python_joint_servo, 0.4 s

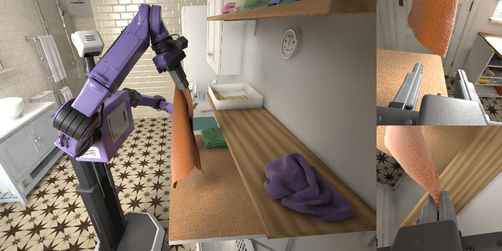R joints 135 37 96 75 -17 -138 -53, 495 -188 1463, 37 16 -92, 42 85 32, 7. L joints 43 58 120 114 128 45 89, 446 39 1076, 4 -98 -18, -100 -5 1, 50. Torso joints 836. Base. Camera 597 -817 1647, -12 87 -47, 99 12 -3
right.servo_j([2.360, 0.653, 1.677, 1.307, -0.295, -2.404, -0.930])
right.gripper.move(0.007)
left.servo_j([0.745, 1.020, 2.102, 1.989, 2.235, 0.788, 1.558])
left.gripper.move(0.050)
torso.move(0.836)
base.move(0.000, 0.000, 0.000)

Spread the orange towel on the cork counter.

right.servo_j([2.276, 0.687, 1.811, 1.383, -0.406, -2.383, -1.204])
right.gripper.move(0.004)
left.servo_j([0.744, 1.020, 2.102, 1.989, 2.236, 0.789, 1.557])
